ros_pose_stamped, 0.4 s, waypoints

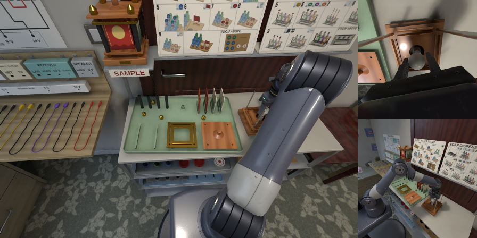R 512 -318 100, 1 -1 -100, 24 -97 1, 46. Base. Camera 17 148 691, 62 -3 -78, -6 -100 0
pose: {position: {x: 0.5123, y: -0.3184, z: 0.1003}, orientation: {x: 0.993, y: 0.120, z: 0.004, w: 0.004}}
gripper: {position: 0.0460}
base: {forward: 0.0000, left: 0.0000, turn_left: 0.000}

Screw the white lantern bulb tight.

pose: {position: {x: 0.5130, y: -0.3186, z: 0.0998}, orientation: {x: 0.855, y: 0.518, z: -0.001, w: 0.005}}
base: {forward: 0.0000, left: -0.0001, turn_left: 0.000}
